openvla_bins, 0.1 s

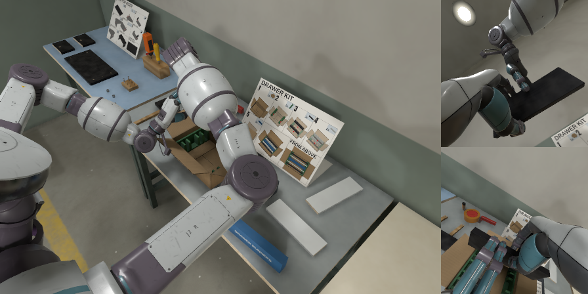R -51 -182 1129, -4 69 72, 77 -44 46, 10, tips 21 42 153, 29 72 154, 6 73 154. L -97 -185 1173, 78 -44 44, -5 66 75, 68, tips 22 -13 153, 30 -101 155, 6 -101 154. Base. Camera 1009, 0 -70 -71

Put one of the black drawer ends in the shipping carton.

128 128 128 128 128 128 0 128 124 130 128 131 130 128 129 129 128 128 128 128 128 128 114 127 128 128 128 128 128 128 128 128 128 128 128
